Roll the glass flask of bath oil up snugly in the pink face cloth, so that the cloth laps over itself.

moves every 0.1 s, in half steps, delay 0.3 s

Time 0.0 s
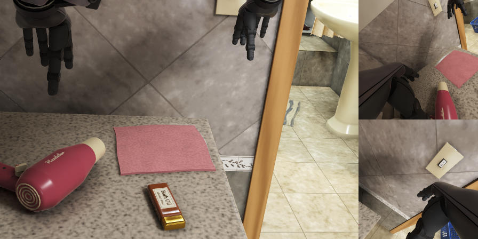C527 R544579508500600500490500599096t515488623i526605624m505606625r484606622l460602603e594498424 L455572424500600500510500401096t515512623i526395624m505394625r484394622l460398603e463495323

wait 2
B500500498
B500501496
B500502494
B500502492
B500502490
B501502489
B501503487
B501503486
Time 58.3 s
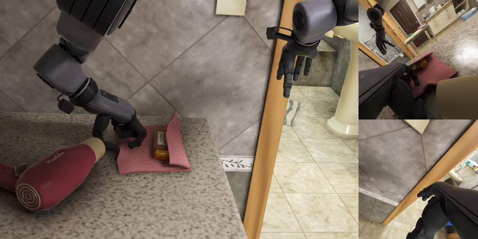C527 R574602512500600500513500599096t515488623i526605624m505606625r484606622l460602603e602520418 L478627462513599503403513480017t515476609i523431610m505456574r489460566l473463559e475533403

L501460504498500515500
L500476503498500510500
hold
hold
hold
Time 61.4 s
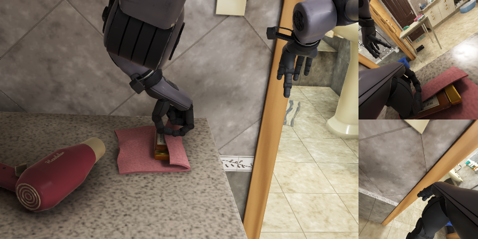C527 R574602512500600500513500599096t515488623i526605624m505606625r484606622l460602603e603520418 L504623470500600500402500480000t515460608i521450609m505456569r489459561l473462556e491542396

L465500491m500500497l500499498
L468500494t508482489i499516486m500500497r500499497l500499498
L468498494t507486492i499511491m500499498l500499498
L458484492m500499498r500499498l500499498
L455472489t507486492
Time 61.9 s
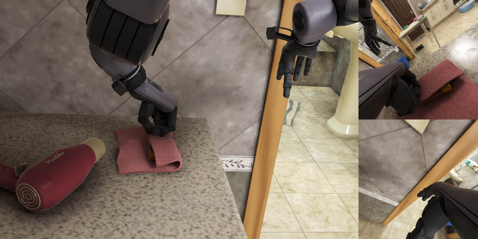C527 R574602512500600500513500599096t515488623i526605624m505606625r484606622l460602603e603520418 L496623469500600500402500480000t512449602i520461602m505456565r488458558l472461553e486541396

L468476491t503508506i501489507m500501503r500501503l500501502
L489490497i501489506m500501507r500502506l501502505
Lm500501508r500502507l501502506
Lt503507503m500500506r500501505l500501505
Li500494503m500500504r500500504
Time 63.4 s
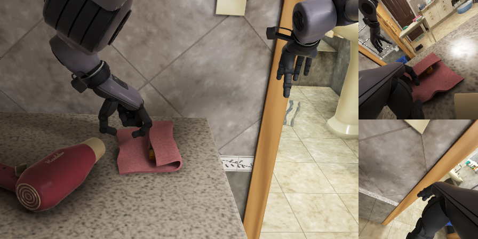C527 R574602512500600500513500599096t515488623i526605624m505606625r484606622l460602603e603520418 L478621463500600500402500480019t513477608i523429610m505457574r489460566l473462559e473536393

Lt501499500
L500500500i500501500
hold
Lt501499500i500501500
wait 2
L500520497502500493500
L500540497503500486500
L501542499502500487500
L501530501
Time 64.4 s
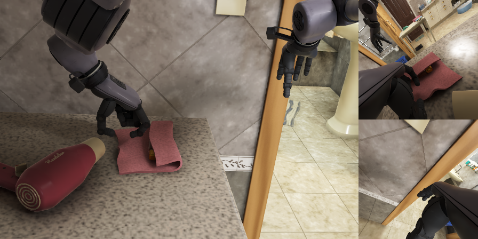C527 R574602512500600500513500599096t515488623i526605624m505606625r484606622l460602603e602520418 L478621463500600500402500480017t516476608i523431610m505457574r489460566l473462559e473535394

L501516499
hold
hold
hold
Lt500498500i500503500
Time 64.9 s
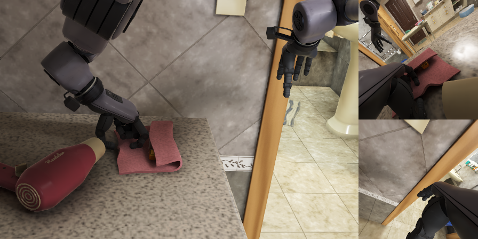C527 R574602512500600500513500599096t515488623i526605624m505606625r484606622l460602603e602520418 L478629463507600502402508480017t516476608i523431609m505457574r489460566l473462559e477534402

Lt500496500i500505500
hold
Li500504500
L499502499i500504501
Lt500498500i500504501
Lt500497500i500504501
Lt500497500i500504500
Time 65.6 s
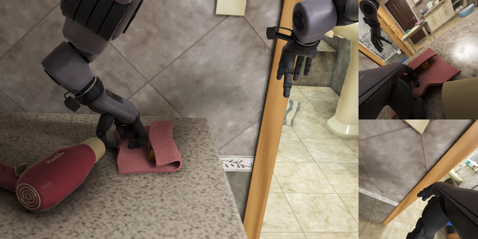C527 R574602512500600500513500599096t515488623i526605624m505606625r484606622l460602603e602520418 L479629463507600501402508480011t516472608i522436609m505457574r489460566l473462559e477535402

L497502497t500496500i500502500
Li500499500
Lt500497500i500498501
Lt500497500
Lt500496500
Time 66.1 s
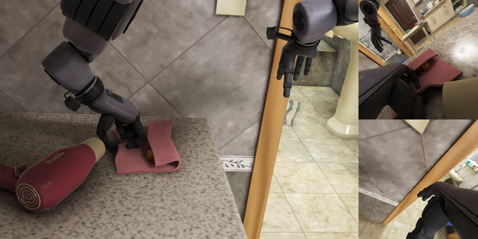C527 R574602512500600500513500599096t515488623i526605624m505606625r484606622l460602603e602520418 L479629463507600501402508480005t516468608i522440609m505457574r489460566l473462559e476535402

hold
L499504499t500497500
Lt500497500
hold
L500502497t500497500
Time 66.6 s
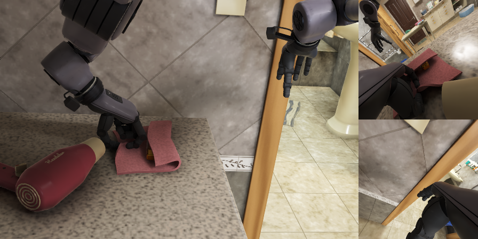C527 R574602512500600500513500599096t515488623i526605624m505606625r484606622l460602603e602520418 L478629463507600501402507480001t516464608i522439609m505457574r489460566l473462559e476535402

Lt500497500
Lt500497500
Lt500496500
hold
Lt499496499
Lt499495499
hold
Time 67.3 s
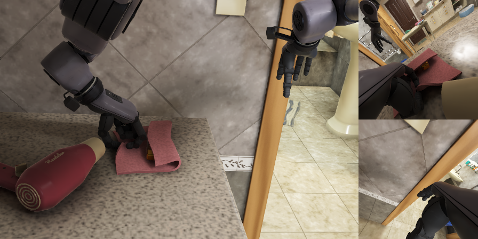C527 R574602512500600500513500599096t515488623i526605624m505606625r484606622l460602603e602520418 L478629463507600501402508480000t516460609i522439609m505457574r489460566l473462559e476535402

Lt500495499
Lt501497498i500503500m500500499
Lt501495496i499506498m500500497r500500497l500500498
Lt501493495i499507497
Lm500500497r500500497l500500497
Lm500500497r500500497
Lm500500497l500500498
Lm500500497r500500497l500500498
Lm500500497r500499497l500500498
Lm500500497l500499498
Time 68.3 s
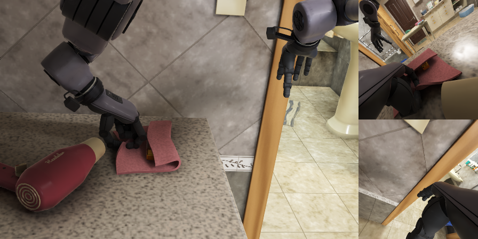C527 R574602512500600500513500599096t515488623i526605624m505606625r484606622l460602603e602520418 L478629463507600501402508480000t515456608i522439608m505456569r489460561l473462556e477535402

L501498499500500508500t502494497i500505499m500500497r500499497l500499498
L504488499496500522500m500500497l500499498
L507478499493500534500m500499498r500499498l500499498
L511472503493500536500t501495497m500499498r500499499
L515470505494500532500m500499499l500499499
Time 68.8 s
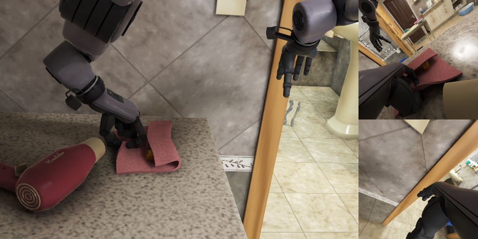C527 R574602512500600500513500599096t515488623i526605624m505606625r484606622l460602603e602520418 L478628463503600501402504480000t515456608i522440608m505456565r488458557l473461553e476535400

L522466504495500527500
L520470504496500517500
L513482502500500508500
L501496501
hold
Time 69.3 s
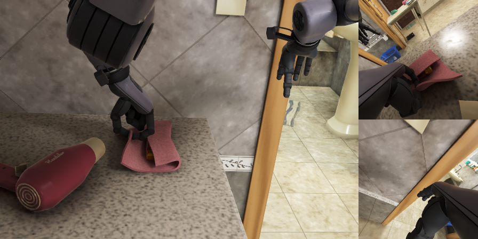C527 R574602512500600500513500599096t515488623i526605624m505606625r484606622l460602603e602520418 L482620463476597495405475480000t515457609i522441608m505455563r488457556l472460551e482541390

hold
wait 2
L503498500
L514490503499500501500t502494497
L529484506498500504500
L541484509498500510500
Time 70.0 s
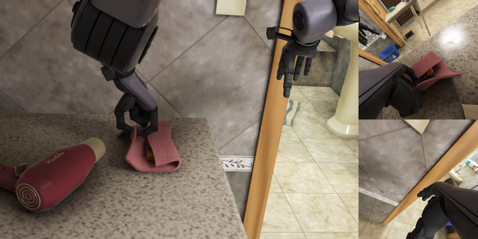C527 R574602512500600500513500599096t515488623i526605624m505606625r484606622l460602603e602520418 L482619463475597495405474480000t515457609i522441608m505455563r488457556l472460551e483541389

L545494508498500515500t501493496
L543506509495500521500
L541516509495500524500
L534524507496500522500i500505498
L524524502496500517500
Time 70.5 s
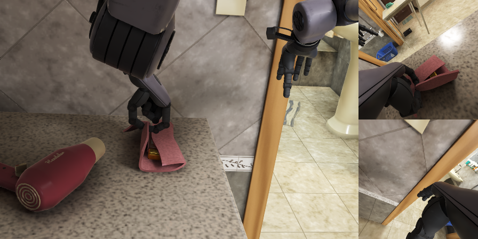C527 R574602512500600500513500599096t515488623i526605624m505606625r484606622l460602603e602520418 L489617465468595494407468481000t515456609i522440609m505455563r488457556l472460551e490543389

L511518501
hold
hold
hold
hold
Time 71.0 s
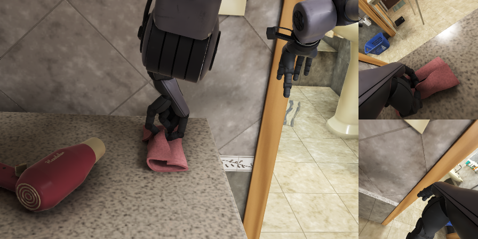C527 R574602512500600500513500599096t515488623i526605624m505606625r484606622l460602603e602520418 L496621467454588490413453482000t515457609i522441608m505455563r488457556l472460551e504545394

L500506497
L497504497500500497500
L485496495503500486500
L473490492505500473500
L468488491507500466500
L468490494507500464500
L468496494507500464500
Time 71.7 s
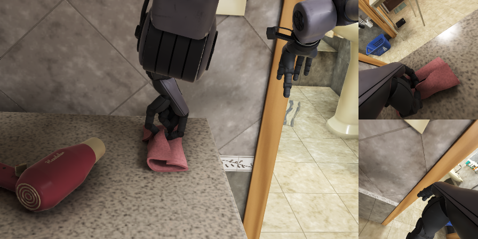C527 R574602512500600500513500599096t515488623i526605624m505606625r484606622l460602603e603520418 L495620466458590491411457482000t515457609i522441608m505455563r488457556l472460551e501545393

L465502491507500464500
L462510491506500465500
L461516493507500466500
L461524495507500472500
L461530493504500478500
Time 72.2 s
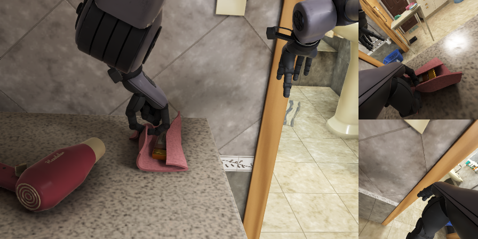C527 R574602512500600500513500599096t515488623i526605624m505606625r484606622l460602603e603521418 L487620464490599498403490480000t515456608i522441609m505455563r488457556l472460551e479539391

L465534494503500486500
L472530496502500493500
L486518497500500497500
hold
hold
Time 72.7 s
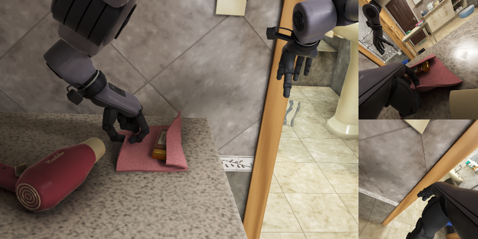C527 R574602512500600500513500599096t515488623i526605624m505606625r484606622l460602603e602521418 L478627463509600503402510480000t515456608i522440609m505455563r488457556l472460551e475534401

hold
Lt502494497
Lt502500498i500502499m500500502r500501502l500501502
Lt501512501i501496500m500501506r500502506l500501504
Lt501519500i501492501m500503509r500502506l501503506
Lt500518500i501491501m500501509r500501506l501502506
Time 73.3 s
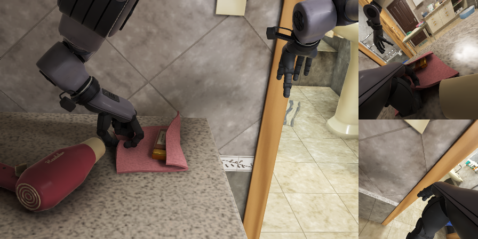C527 R574602512500600500513500599096t515488623i526605624m505606625r484606622l460602603e602520418 L478628463510599502403510480000t515456608i522440609m505455563r488457556l472460551e475534403

Lt500510500r500501505
L500500500i500498500l500500503
Lr500500502
hold
hold
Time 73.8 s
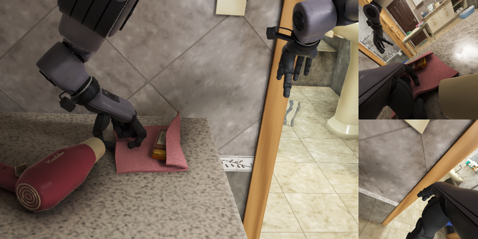C527 R574602512500600500513500599096t515488623i526605624m505606625r484606622l460602603e602520418 L478628463510599502403510480017t515476608i523431610m505457574r489460565l473463559e475534403

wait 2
L497500500
L490496498500500503500
L480492496498500507500
L483484496498500510500
L493476498498500507500
L500472500498500507500
L501470499498500507500
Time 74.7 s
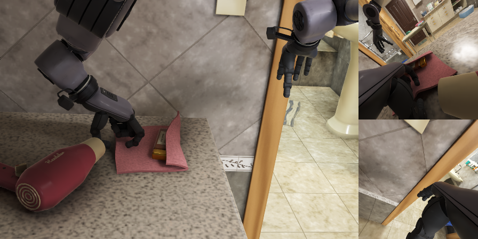C527 R574602512500600500513500599096t515488623i526605624m505606625r484606622l460602603e602520418 L475627462507600502402507480017t516476609i523431610m505457574r489460566l473463560e474534400

L503470500500500506500
L503472500500500506500
L501482501
hold
L500500500
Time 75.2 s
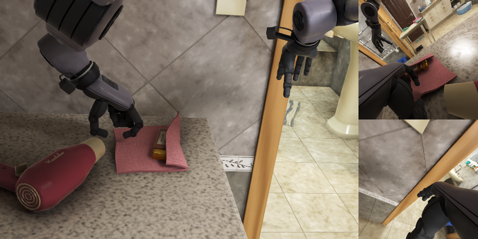C527 R574602512500600500513500599096t515488623i526605624m505606625r484606622l460602603e603520418 L475620462501600501402501480017t516476609i523431610m505457574r489460566l473463560e470534391

hold
L504498502t500498500i500502500
L522496509t500495500i500505500
L543494518
L557492524i500505500
L561492525i500505500
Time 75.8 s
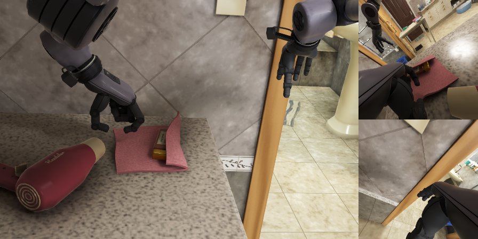C527 R574602512500600500513500599096t515488623i526605624m505606625r484606622l460602603e602520418 L476618463500600500402500480014t516474609i523433610m505457574r489460566l473463560e470535391

L563496521t500499500i500505500
L564500517t500498500i500505500
L566504513t500497500i500505500
L566504513t500496500i500505500
L562502511t500496500i500505500
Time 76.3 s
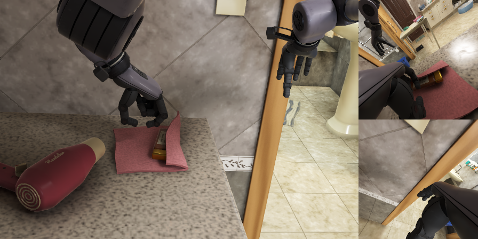C527 R574602512500600500513500599096t515488623i526605624m505606625r484606622l460602603e602520418 L490616468500600500402500480007t516471609i522440610m505457574r489460566l473463560e478538392

L555502510t500496500i500505500
L534502507t500496500i500504500
Lt500496500
Lt500495500
Lt500495500
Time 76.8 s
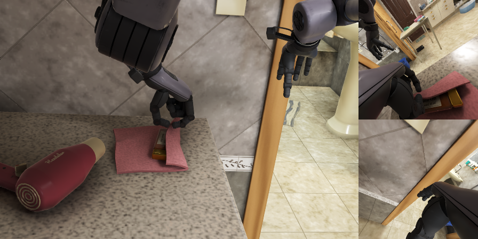C527 R574602512500600500513500599096t515488623i526605624m505606625r484606622l460602603e602520418 L506617471500600500402500480000t516465609i521448610m505457574r489460566l473463560e489542394

Lt500495499
L500500500t501494496i500506496m500500499r500500499l500500499
Lt501498498i500504498m500500497r500500497l500500497
hold
L500502500m500500497r500500497l500500497
L500514500m500500497r500500497
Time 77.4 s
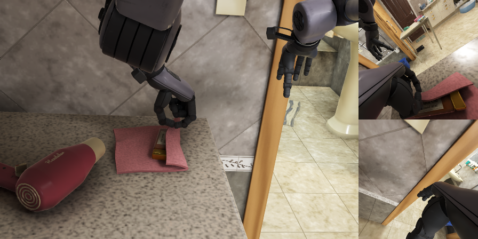C527 R574602512500600500513500599096t515488623i526605624m505606625r484606622l460602603e602520418 L506617471500600500402500480000t515459609i521449610m505457574r489460566l473463560e490542394

L500528500r500499498l500499498
L496530498m500500498
L486524497t502489494i499511493
L476514495t504480487i499518485r500499499l500499499
L471506494t505476484i499521481m500499498r500499497l500499498
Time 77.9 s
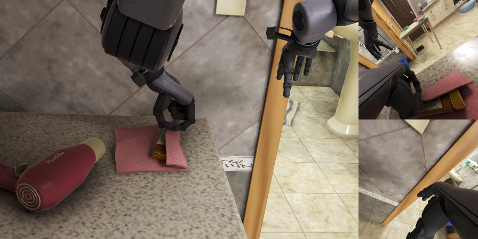C527 R574602512500600500513500599096t515488623i526605624m505606625r484606622l460602603e603520418 L506621471500600500402500480000t516460608i521450610m505457569r489459561l473462555e491542396

L468502494m500500497
L466502493i499520482m500500497r500499497l500499498
L468500494t508482489i499516486m500500497r500499498l500499498
L468498494t507486492i499512491m500499498r500499498
L468498494m500499498
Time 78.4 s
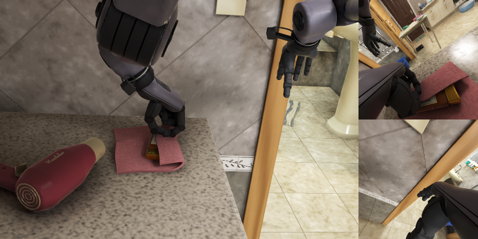C527 R574602512500600500513500599096t515488623i526605624m505606625r484606622l460602603e603520418 L499623470500600500402500480000t512450603i520460602m505456566r488458558l473461553e487541397

L462496491t507486491i499512489l500500499
L458494490t507485490
L454494485
L457506482
L461520481t503510505i501489506m500501503r500501502l500501502
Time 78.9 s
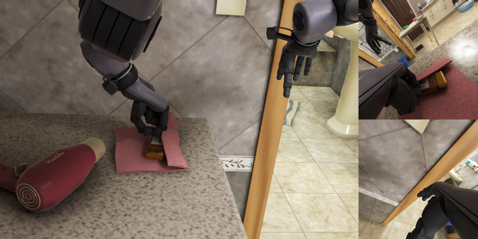C527 R574602512500600500513500599096t515488623i526605624m505606625r484606622l460602603e603520418 L492623468500600501402500480000t512449603i520461604m505455563r488457556l472460551e483539396

L472530485t503510506i501488506m500501506r500502505l500502505
L478530491m500501508r500502507l500502506
L478520493t502508503m500500507r500502506l500501505
L473508495t504497498i500505496m500500501r500500501l500499500
L468500494t506489492i499512489m500500497r500499497l500499498
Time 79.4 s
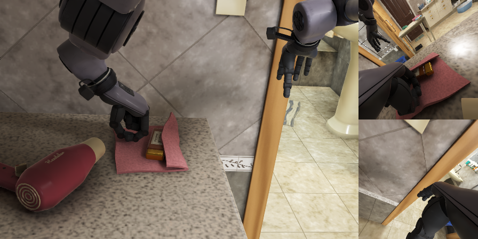C527 R574602512500600500513500599096t515488623i526605624m505606625r484606622l460602603e603520418 L482626464500600500402500480000t512451605i521457606m505456566r488458558l473461553e478537396

L471496494t507484488i499516485r500500497
L485482498t507485489i499513489m500500497r500500497l500500498
L499468499t507486491i499511491m500500497r500499497l500499498
L504476499m500500497r500499497l500499498
L503490500i499511491m500500497r500499498l500499498
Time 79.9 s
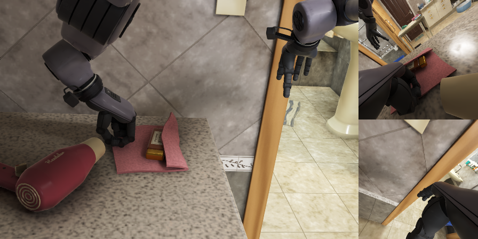C527 R574602512500600500513500599096t515488623i526605624m505606625r484606622l460602603e602520418 L475628463500600501402500480000t512448603i520461602m505456568r488459560l473461555e476535399

Lm500499498r500499498l500499498
Lt503511506i501488507m500499501r500500501l500501500
Lt503512506i501487507m500500505r500501505l500502504
L503496500t500511505i501487506m500501505
L513488502t502516504i502483504m500501505r500501505l500501504
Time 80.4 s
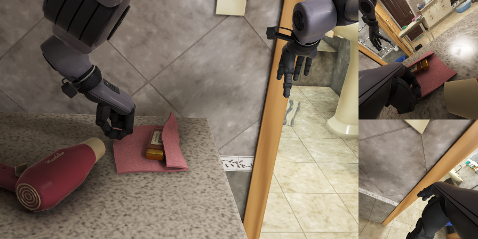C527 R574602512500600500513500599096t515488623i526605624m505606625r484606622l460602603e602520418 L475624463500600500402500480000t512446603i520462603m505456564r488457556l472460552e473535395

L515484502t500524505i502476504m500500505r500501505l500501504
Lt500525504i502476503m500500505
Lt501515501l500500502
Lt502506499i500495500l500500501
Li500499500
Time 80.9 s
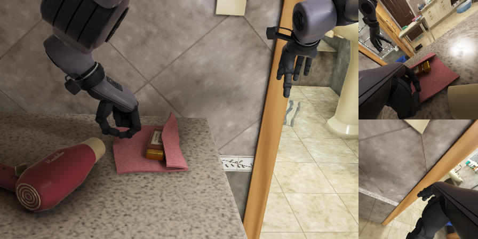C527 R574602512500600500513500599096t515488623i526605624m505606625r484606622l460602603e602520418 L477622463500600500402500480000t512463609i522442609m505457571r489459564l473462557e473535393

L504498496500500497500t502496499i500502500
L513498485500500494500i500504500
L522498474500500492500t501496500
L525500469502500490500i499504500
L525500471502500490500i500505500
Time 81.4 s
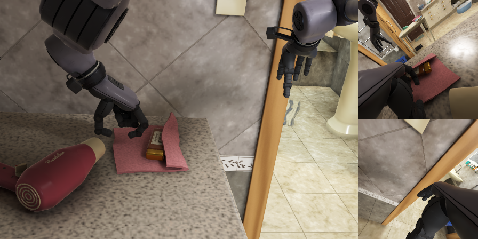C527 R574602512500600500513500599096t515488623i526605624m505606625r484606622l460602603e602520418 L477621463500600500402500480018t514477609i523430609m505457574r489460566l473463559e472535393

L525504474502500490500t501499500i500505500
L525512480502500490500t501498500i500505500
L520524487t500497500i499505500
L513526496t500497500i500505500
L506514500t500496500i500505500
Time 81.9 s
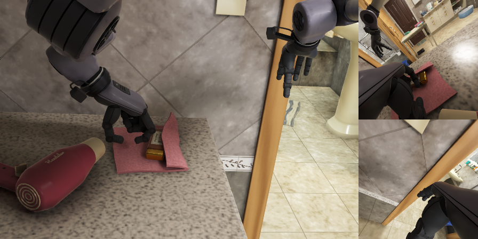C527 R574602512500600500513500599096t515488623i526605624m505606625r484606622l460602603e603520418 L483621456508600502402508480010t515472609i522437609m505457574r489460566l473463559e471536385

Lt500496500i500505500
Lt500496499i500505500
Lt500496499i500505500
Lt500496500
Lt500496500
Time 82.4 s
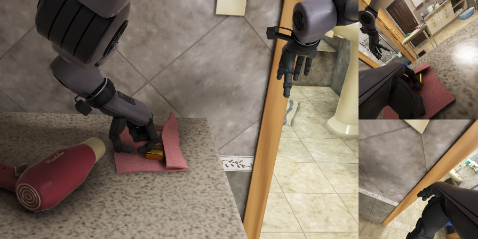C527 R574602512500600500513500599096t515488623i526605624m505606625r484606622l460602603e602520418 L487625454511599502403511480002t516467609i522445609m505457574r489460566l473463559e473537386

Lt500496500i500501500
Lt500496500
Lt500495500
L503508500t501498498i500503498
L507516502t501498498m500500497r500500498l500499498
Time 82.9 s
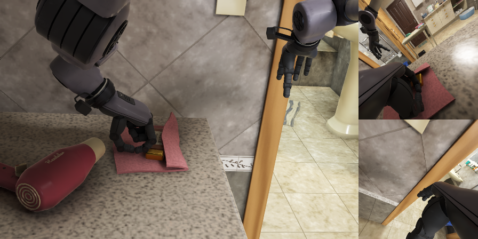C527 R574602512500600500513500599096t515488623i526605624m505606625r484606622l460602603e602520418 L487625454510599502403511480000t516462609i521450610m505457574r489460566l473463559e473537385

L514516503r500500497l500500497
L517514504m500500497r500500497
L520514501m500500497r500500497l500500498
L523514498r500499498
L526514498t500497499m500500498l500499499
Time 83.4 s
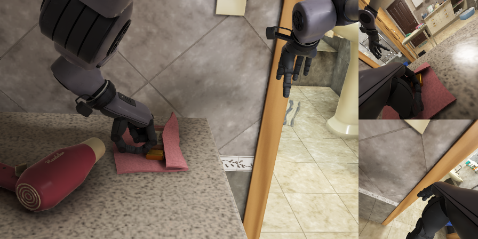C527 R573602512500600500513500599096t515488623i526605624m505606625r484606622l460602603e602520418 L488626455511599502403511480000t515461608i521452608m505457572r489460563l473462557e475538387

L524514497l500499499
L519510497
L513506496i500499500
L504496502500500506500
L495482510498500510500
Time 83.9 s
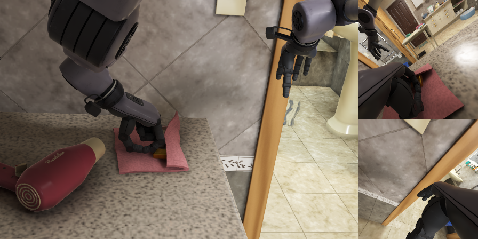C527 R574602512500600500513500599096t515488623i526605624m505606625r484606622l460602603e602520418 L492626456511599503403512480000t515462608i521452608m505457569r488459561l473462555e477539387

L493466522497500514500t501498499i500501500
L494456535496500517500
L505462544498500513500
L515476552
L515490540
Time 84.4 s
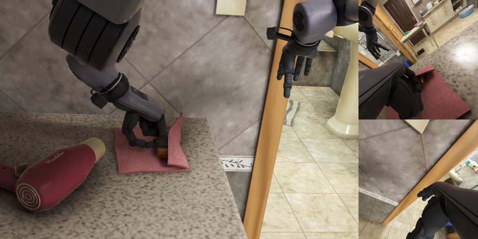C527 R574602512500600500513500599096t515488623i526605624m505606625r484606622l460602603e603521418 L491621459504600501402504480000t515460608i521450609m505457568r488459561l473461555e477539386

L508496520
hold
hold
L512514492
L525530486
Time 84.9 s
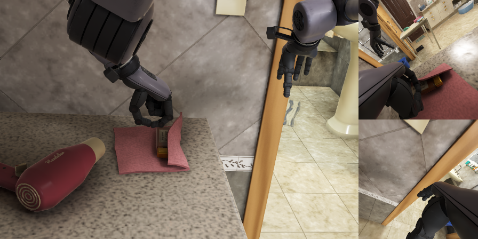C527 R574602512500600500513500599096t515488623i526605624m505606625r484606622l460602603e602520418 L493617468500600500402500480000t515460608i521450609m505457568r488459561l473461555e481539392

L533534483
L534526490
L537514499t502490495i499510494
L539508505t504481488i499518486m500499499r500500499l500500499
L541504509t505477485i499521482m500500497r500499497l500499498
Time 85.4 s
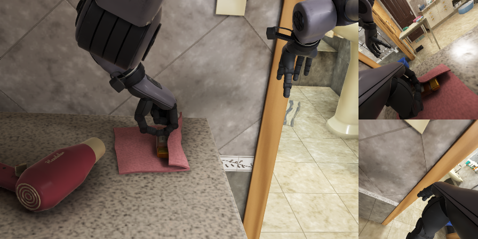C527 R574602512500600500513500599096t515488623i526605624m505606625r484606622l460602603e602520418 L497621466500600500402500480000t515460608i521450609m505457568r488459561l473461555e484541391

L541504509m500500497
L541506509t507479486i499519483m500500497r500499497l500499498
L538508509t507483490i499514488m500499498l500499498
L535514511t503509506i501488508m500499500r500501500l500501500
L533518513t502509506m500500504r500502504l500502503
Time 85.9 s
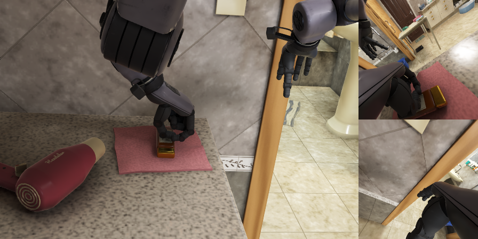C527 R574602512500600500513500599096t515488623i526605624m505606625r484606622l460602603e602520418 L507624467500600500402500480000t512452603i520459604m505456566r488458558l472460553e492543392

L533516516m500501507r500502506l501502505
L532512514t502507504m500501507r500501506l500501505
L529508514t502507503i501493503r500500504l500500504
L528502513t501507503m500500503r500500503
L524488511t501508503i501492504
